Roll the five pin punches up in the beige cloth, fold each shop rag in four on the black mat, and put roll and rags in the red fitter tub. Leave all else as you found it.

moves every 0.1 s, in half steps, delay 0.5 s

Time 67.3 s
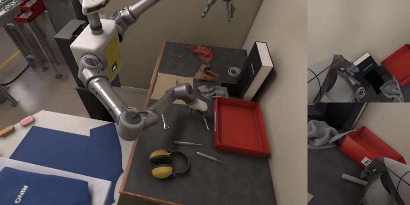C551 R566718401500600500598500481053t511506634i516604636m507547580r489543571e475653346 L575601462500600500402500522104t509510633i525388635m506387635r489387631e524593542

R504496500
R506496499t500502500
R506496499
R504496500
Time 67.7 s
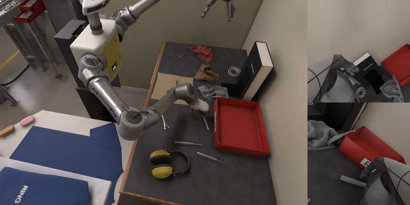C551 R567718401500600500598500481040t514519623i516605636m507547580r489543571e476653346 L575601462500600500402500522104t509510633i525388635m506387635r489387631e524593542

R505498502
R507498501t499495503i500499500
R506498499t498493505i501494501m500500499r500500499
R504496500t498491502i500498500m500501500r500501500
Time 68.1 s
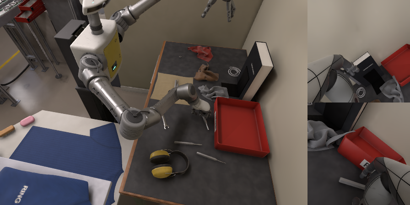C551 R569717400500600500598500481034t516526622i516605636m507547580r489543571e476653347 L575601462500600500402500522104t509510633i525388635m506387635r489387631e524593542

R505496502t500498497i500496500
R505496502t501504495i500494499m500500501r500500501
R504498500t502508497i500491497
R506498499i500490493
